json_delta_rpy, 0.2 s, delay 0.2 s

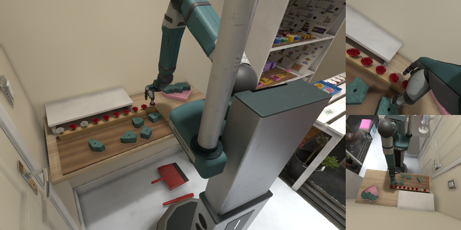R 540 138 115, 0 15 -99, 100 4 0, 46, tips 15 4 124, 15 88 125, 6 43 74. Base. Camera -331 417 734, 70 -36 -61, -41 -91 6

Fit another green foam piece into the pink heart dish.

{"arm": {"position": {"x": -16.7, "y": 24.6, "z": -12.1}, "rotation": {"roll": 0.4, "pitch": -0.4, "yaw": 3.4}}}
